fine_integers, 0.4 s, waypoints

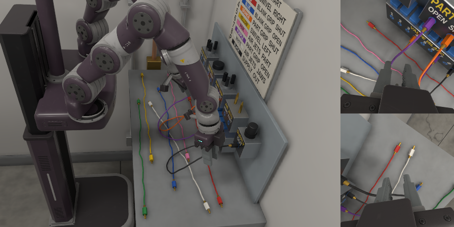R 454 -372 179, 20 -14 -97, -72 -69 -5, 26. L 438 -18 184, 41 24 -88, 51 -86 0, 24. Base. Camera 175 -955 888, 16 74 -65, 99 -13 9
45393,-37202,17890,28200,-12074,3722,2559,43760,-1807,18441,-28239,-7728,-7196,2447,0,0,0

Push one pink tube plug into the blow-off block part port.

44497,-37640,9319,25174,-16820,2678,2559,43438,10528,14983,-25996,-12008,-6524,2447,13,0,5
